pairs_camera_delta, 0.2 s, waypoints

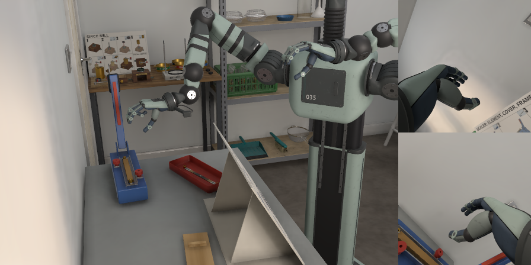R -202 -26 1495, -56 82 10, -76 -46 -46, 50, tips 13 8 105, 19 70 105, 5 71 105, -8 34 55. L 246 -172 1214, -71 71 3, 63 62 47, 49, tips 12 -8 104, 17 -70 105, 4 -70 105, -11 -71 102. Base. Camera 755, -4 -93 -37

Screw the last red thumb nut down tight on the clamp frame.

R: position x=+7 y=-9 z=-9 rotation rx=-1.9 ry=-5.8 rz=+1.3 grip=+1 thumb thumb_x=+0 thumb_y=-1 thumb_z=+0 index index_x=+0 index_y=+0 index_z=+0 middle middle_x=+0 middle_y=+0 middle_z=+0 ring ring_x=+0 ring_y=+0 ring_z=+0 | L: position x=-1 y=+1 z=-1 rotation rx=-0.1 ry=+0.0 rz=+0.0 grip=+1 thumb thumb_x=+0 thumb_y=+0 thumb_z=+0 index index_x=+0 index_y=+0 index_z=+0 middle middle_x=+0 middle_y=+0 middle_z=+0 ring ring_x=+0 ring_y=+0 ring_z=+0 | base forward=+0 left=+0 turn_left=+0.0
